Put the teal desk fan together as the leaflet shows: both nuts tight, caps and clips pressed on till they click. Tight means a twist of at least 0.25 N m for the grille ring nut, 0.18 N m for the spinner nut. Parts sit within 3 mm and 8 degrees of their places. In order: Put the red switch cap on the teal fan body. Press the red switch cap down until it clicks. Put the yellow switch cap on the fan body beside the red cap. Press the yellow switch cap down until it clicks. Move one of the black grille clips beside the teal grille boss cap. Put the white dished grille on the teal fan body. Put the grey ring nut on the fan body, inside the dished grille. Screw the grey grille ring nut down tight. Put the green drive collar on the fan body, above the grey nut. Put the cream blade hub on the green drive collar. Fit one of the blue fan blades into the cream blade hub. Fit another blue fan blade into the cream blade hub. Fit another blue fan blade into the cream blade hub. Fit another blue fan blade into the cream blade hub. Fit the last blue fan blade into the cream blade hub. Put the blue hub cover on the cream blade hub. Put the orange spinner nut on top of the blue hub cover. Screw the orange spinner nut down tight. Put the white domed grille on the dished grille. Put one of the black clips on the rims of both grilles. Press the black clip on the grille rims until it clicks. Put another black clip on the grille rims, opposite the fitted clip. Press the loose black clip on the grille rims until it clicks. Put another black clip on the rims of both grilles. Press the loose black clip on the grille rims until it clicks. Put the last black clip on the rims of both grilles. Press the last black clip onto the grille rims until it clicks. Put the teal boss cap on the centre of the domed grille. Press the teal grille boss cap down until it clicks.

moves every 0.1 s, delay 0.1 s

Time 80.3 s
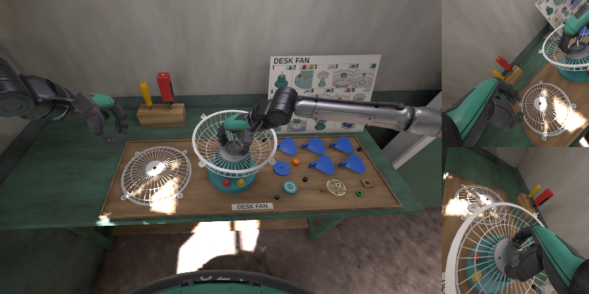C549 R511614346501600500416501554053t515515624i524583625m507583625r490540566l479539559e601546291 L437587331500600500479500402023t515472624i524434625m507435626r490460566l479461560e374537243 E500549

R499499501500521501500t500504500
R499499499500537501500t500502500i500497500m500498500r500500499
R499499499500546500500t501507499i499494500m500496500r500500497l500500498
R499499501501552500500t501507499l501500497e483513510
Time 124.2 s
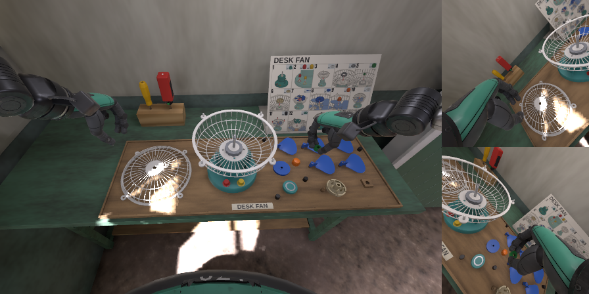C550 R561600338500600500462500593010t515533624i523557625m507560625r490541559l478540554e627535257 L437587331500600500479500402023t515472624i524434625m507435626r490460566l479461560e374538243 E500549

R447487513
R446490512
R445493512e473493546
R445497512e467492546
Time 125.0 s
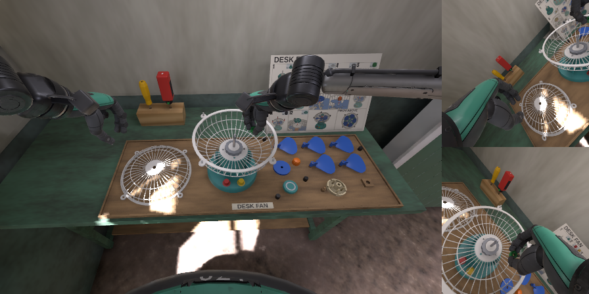C550 R518595347500600500462500593011t515533624i523557625m507560625r490541559l478540554e603531291 L437586331500600500479500402023t515472624i524434625m507435626r490460566l479461560e374538243 E500549

R484502503t500503499r500500501
Rm499498500
hold
hold
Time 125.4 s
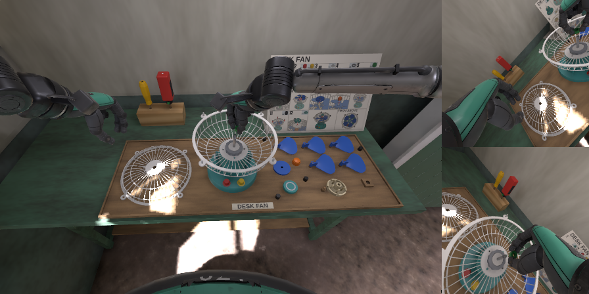C550 R512596348500600500462500593011t514533624i523557625m506560625r490541560l478540554e599532294 L437586331500600500479500402023t515472624i524434625m507435626r490460566l479461560e374538243 E500549

hold
hold
hold
R500501499
hold
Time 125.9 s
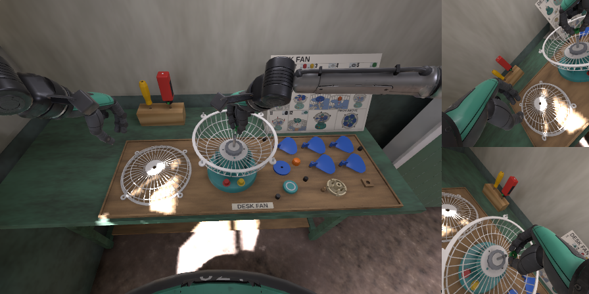C550 R512597348500600500462500593011t514533624i523557625m506560626r490541560l478540554e600532294 L437586331500600500479500402023t515472624i524434625m507435626r490460566l479461560e374538243 E500549

hold
R500499500
hold
R499500499
R498501498501501501500
R496502496
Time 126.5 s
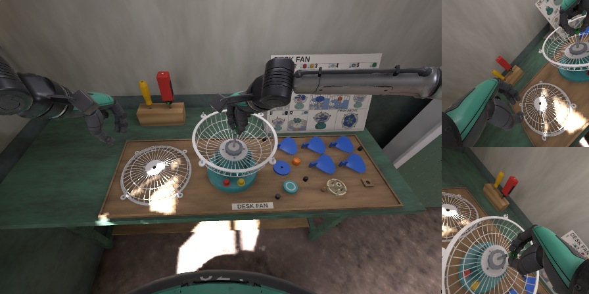C550 R512597348500600500463499593011t514533624i523557625m506560626r490541560l478540554e599532294 L437586331500600500479500402023t515472624i524434625m507435626r490460566l479461560e374538243 E500549

R496502496
R496502495501500501500
R497502497
R498504498501500500500
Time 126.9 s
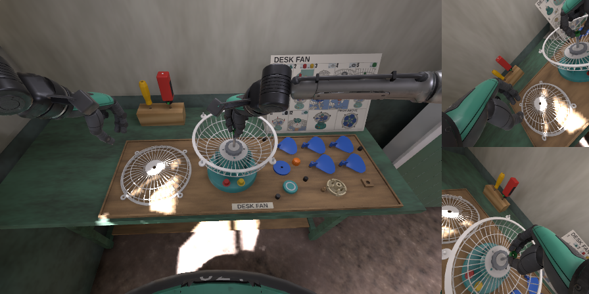C550 R510598346498600502463498593011t514533624i523557625m506560626r490541560l478540554e599533294 L437586331500600500479500402023t515472624i524434625m507435626r490460566l479461560e374538243 E500549

R499505499
R499506499501500500500
R499506499
R500506498
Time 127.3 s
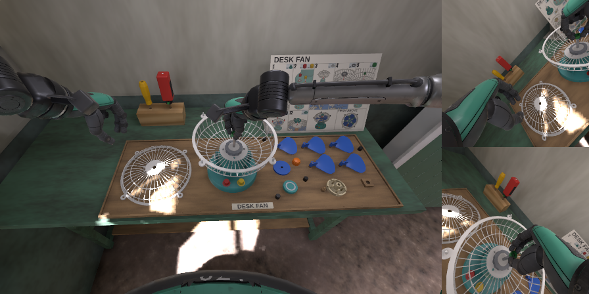C550 R510600346499600503463497593011t514533624i523557625m506560626r490541560l478540554e599534294 L437586331500600500479500402023t515472624i524434625m507435626r490460566l479461560e374538243 E500549

R500506499e498499501
R500506500
R500505500t501503500m500497499l500500501
R500506499
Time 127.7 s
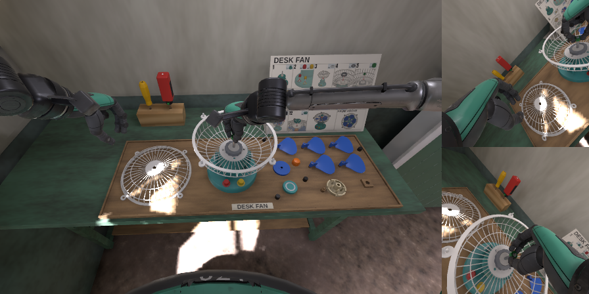C550 R510603346499600503463497593010t514533624i523556625m506561626r490541560l478540554e598535294 L437587331500600500479500402023t515472624i524434625m507435626r490460566l479461560e374538243 E500549

R500506500i500498499
R500506500t501503499
R500506500
R500506499t501504499i500499500m500496499
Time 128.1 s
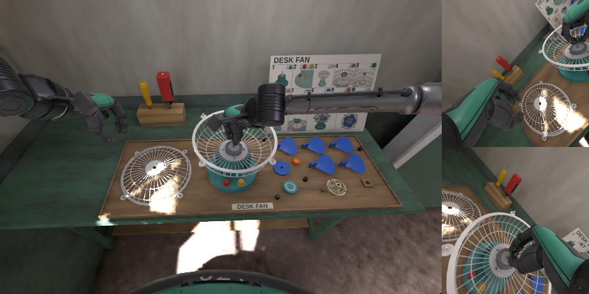C550 R510606346499600503463497593010t515533624i523555624m506560626r490541560l478540555e598536294 L437587331500600500479500402023t515472624i524434625m507435626r490460566l479461560e374538243 E500549

R500506499
R499505500
R499506500
R500506499
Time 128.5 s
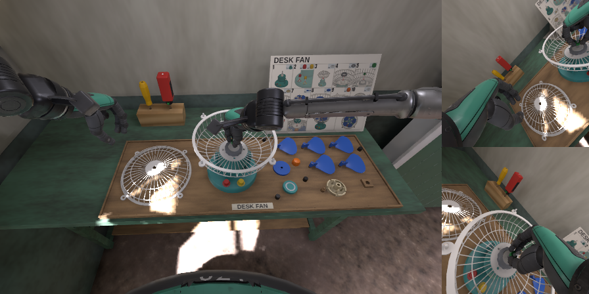C550 R510608346499600503463497593009t515533624i523555625m506560626r490541560l478540555e598538295 L437587331500600500479500402023t515472624i524434625m507435626r490460566l479461560e374538243 E500549

R500506499
R500506499
R499506499
R499506499
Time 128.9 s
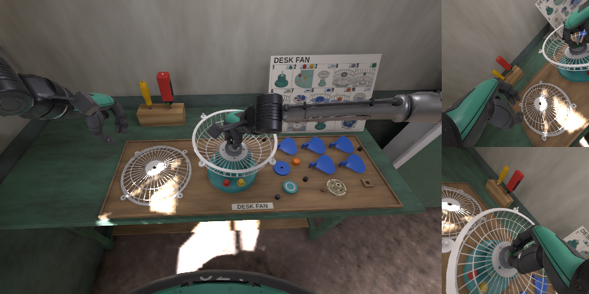C550 R510611346499600503463497593009t515533624i524555625m506560626r490541560l478540555e598539295 L437587331500600500479500402023t515472624i524434625m507435626r490460566l479461560e374538243 E500549

R499505500
R500504500t500505499m500495498
Ri500499500r499500499l501500499
R500500500
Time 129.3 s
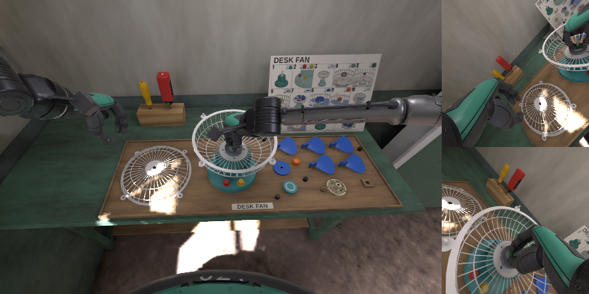C550 R510612346499600503463497593009t515534624i524555625m506560626r490541560l479540554e597540295 L437587331500600500479500402023t515472624i524434625m507435626r490460566l479461560e374538243 E500549

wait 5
Rt500504499m500497499
R499500499t500501500m500499500
Rt500499500i500501500m500501500
Rt500498500i500502500m500501500
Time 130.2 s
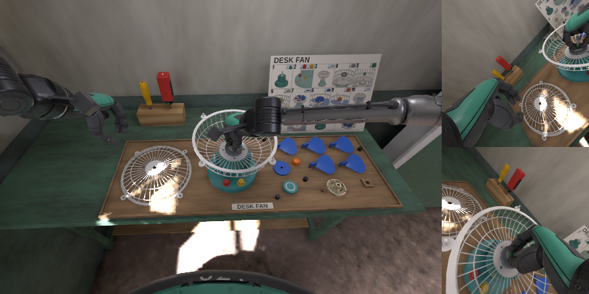C550 R510612346499600503463497593010t515533625i524555625m506561626r490541560l479540554e597540295 L437587331500600500479500402023t515472624i524434625m507435626r490460566l479461560e374538243 E500549

R500500500t500498500i500503500m500502500
Rt500497500i500503500m500503500
Rt500494500i500509501m500506500r500500501l500500501
Rt500496499i500508500m500506499r500499503l500499502
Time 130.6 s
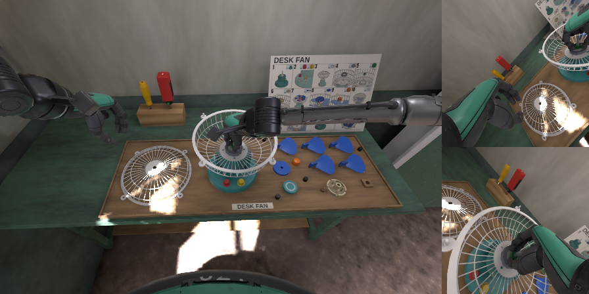C550 R510612346499600503463497593017t515529625i524559625m506564626r490541560l479540554e597540295 L437587331500600500479500402023t515472624i524434625m507435626r490460566l479461560e374538243 E500549

Ri500507500m500503499r500498503l500499504
Rr500498503l501499504
Rr500500502
Rr500500502
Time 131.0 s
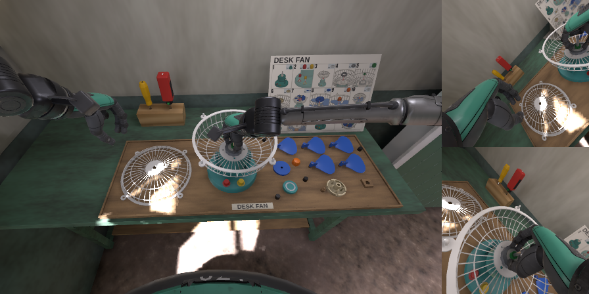C550 R510612346499600503463497593025t515527624i524566625m506567625r490540564l479539559e597540295 L437587331500600500479500402023t515472624i524434625m507435626r490460566l479461560e374538243 E500549

R500497500t500500501m501499500l500500501
R500488500r500500502
R500478500
R500473499r500501501
R500472499t500497500i500504500m500504500
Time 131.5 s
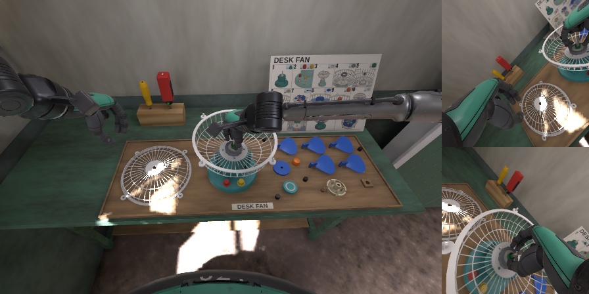C550 R510606346499600503463497593024t515527625i524566625m507566625r490540566l478539559e598537294 L437587331500600500479500402023t515472624i524434625m507435626r490460566l479461560e374538243 E500549

R502474500t500491500i500509500m500509500
R505477499500499500500t500486500i500514500m500514500
R516482497499498500500t501483500i500517500m500517500e516488488
R530486495499497500500t500485500i500514500m500515500e525489479
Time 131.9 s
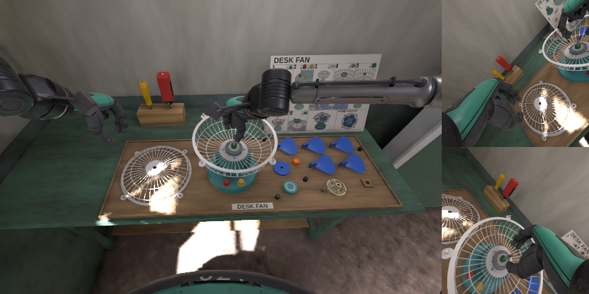C550 R511596345498600503462497593046t515517625i524577625m507577625r490540566l478539559e602532292 L437587331500600500479500402023t515472624i524434625m507435626r490460566l479461560e374538243 E500549

R544490493499495500500i500509500
R552493492500495500500
R556500491499494499500
R556505490499494499500
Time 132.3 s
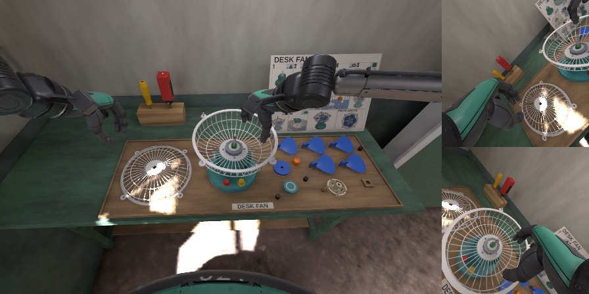C550 R529592343498600503457497590070t514505625i524589625m507589625r490540566l478539559e617532277 L437586331500600500479500402023t515472624i524434625m507435626r490460566l479461560e374538243 E500549

R554510490499494500500
R553516490499495500500
R551520490499495499500
R550525490499494499500
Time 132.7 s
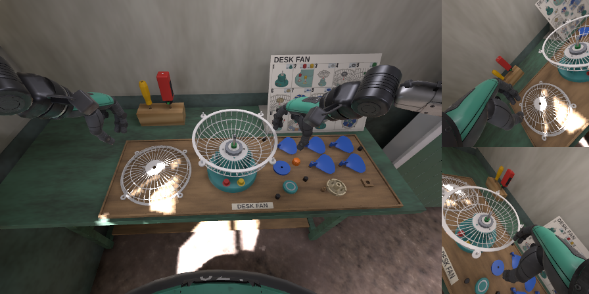C550 R552597339499600502450498586070t514504625i524589625m507590625r490540566l478539559e626535258 L437586331500600500479500402023t515472624i524434625m507435626r490460566l479461560e374538243 E500549

R547529491499494500500
R546533491499494500500
R543536491499494499500
R540538491500494499500
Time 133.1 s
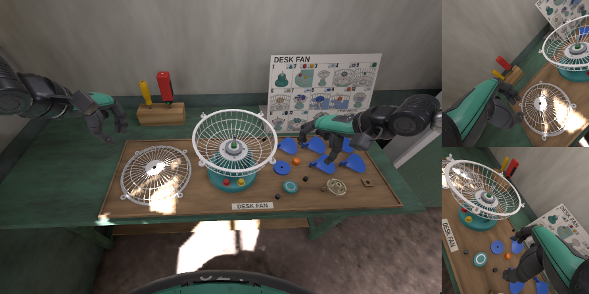C550 R571609335499600501443499582070t514504625i524589625m507590625r490540566l478539559e629537247 L437586331500600500479500402023t515472624i524434625m507435626r490460566l479461560e374538243 E500549

R538540491500494500500
R537541491500494500500
R536541491500495499500
R533538492500495499500
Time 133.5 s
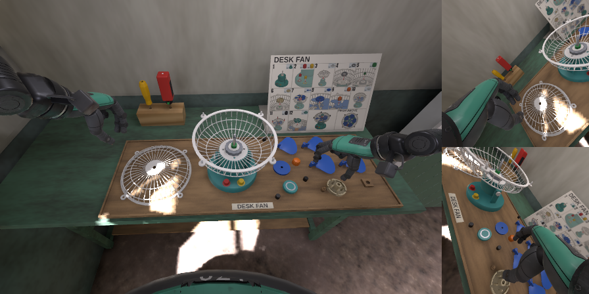C550 R587626331499600500436499577070t514504625i524589625m507590625r490540566l478539559e630539245 L437586331500600500479500402023t515472624i524434625m507435626r490460566l479461560e374538243 E500549

R527530494500495499500
R520521495e499502508
R511511497500498500500
hold
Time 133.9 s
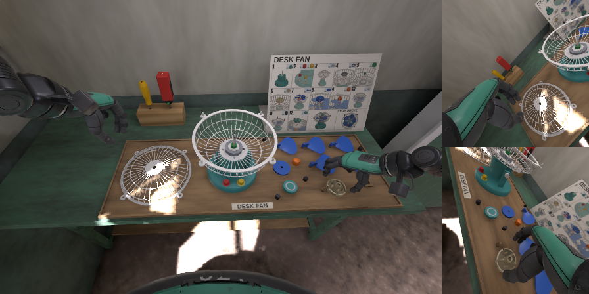C550 R597638329500600500432500574070t514504625i524589625m507590625r490540566l478539559e629540247 L437587331500600500479500402023t515472624i524434625m507435626r490460566l479461560e374538243 E500549

hold
hold
hold
R500501500
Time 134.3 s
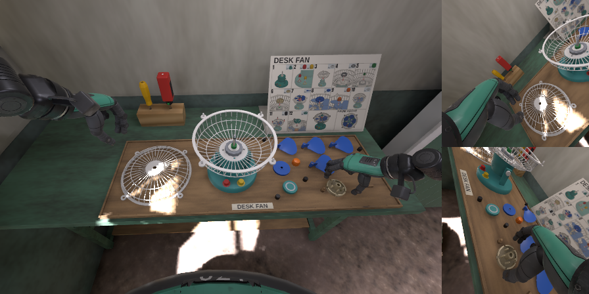C550 R597638329500600500432500573070t514504625i524589625m507590625r490540566l478539559e629541248 L437587331500600500479500402023t515472624i524434625m507435626r490460566l479461560e374538243 E500549

R500507500
R500514500
R500517500
R500515499
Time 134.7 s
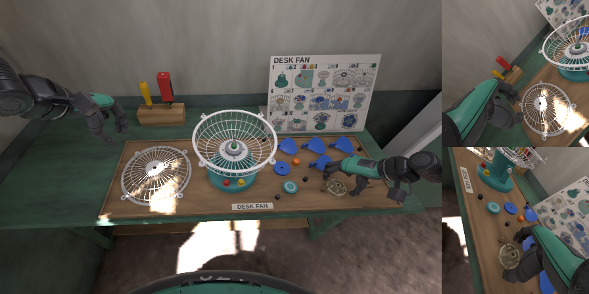C550 R597643329500600500432500573070t514504625i524589625m507590625r490540566l478539559e628542250 L437587331500600500479500402023t515472624i524434625m507435626r490460566l479461560e374538243 E500549

R500509500
hold
hold
Rt501501500i500497500m500497500
Rt501503500i500495500m500495500
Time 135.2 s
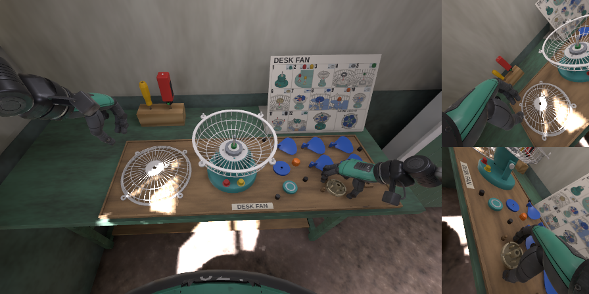C550 R598645329500600500432500573070t515504625i524589625m507589625r490540566l478539559e628543252 L437587331500600500479500402023t515472624i524434625m507435626r490460566l479461560e374538243 E500549

Ri500495500
Rt500504500i500495500m500495500
Rt500503500i500495500m500495500
Rt500504500i500495500m500495500
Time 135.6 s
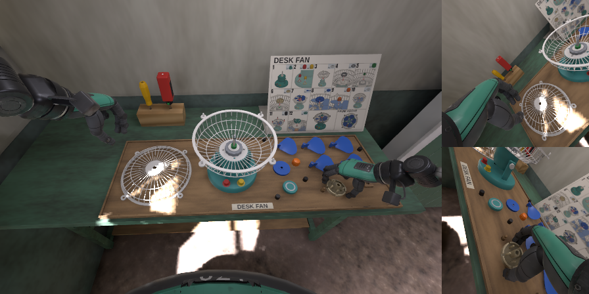C550 R598645329500600500432500573059t515508625i524582625m507583625r490540566l478539559e628543251 L437587331500600500479500402023t515472624i524434625m507435626r490460566l479461560e374538243 E500549

Ri500495500m500495500
Rt500499500i500495500m500495500
Rt500501500i500499500m500499500
Rt500507500i500499500m500499500r500500498l501500498
Rr500500497
